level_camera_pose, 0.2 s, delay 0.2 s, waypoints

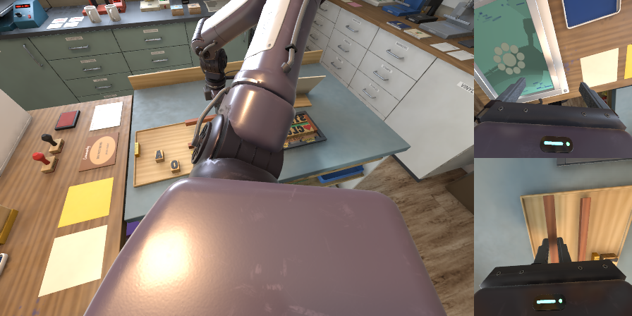R -71 487 584, 0 100 0, 29 0 -96, 17. L -457 387 -106, 0 100 0, 9 0 100, 110. Base. Head -85 53. Camera 1424, 0 80 60, 100 0 0
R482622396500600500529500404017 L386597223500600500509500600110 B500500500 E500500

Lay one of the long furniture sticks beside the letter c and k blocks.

R510621400500600500528500404009 L386597224500600500509500600110 B499500499 E501500
